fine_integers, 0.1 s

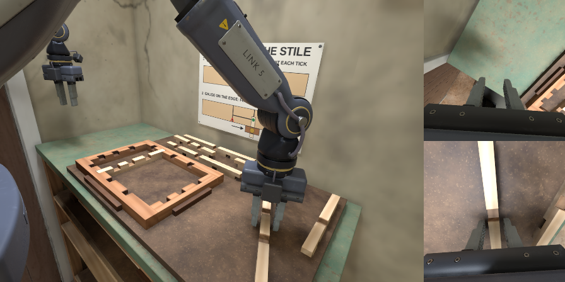R 492 -428 36, 0 0 -100, 42 -91 0, 32. L 391 299 175, 0 0 -100, 51 -86 0, 32. Base. Camera 148 -560 341, 72 60 -36, 65 -76 5
49238,-42756,3628,30658,6724,-25,3154,39052,29866,17520,-30279,-8295,-40,3190,0,0,0

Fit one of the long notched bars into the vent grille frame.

49316,-42770,3636,30652,6730,-25,0,39075,29859,17508,-30279,-8294,-36,3190,22,-6,-4
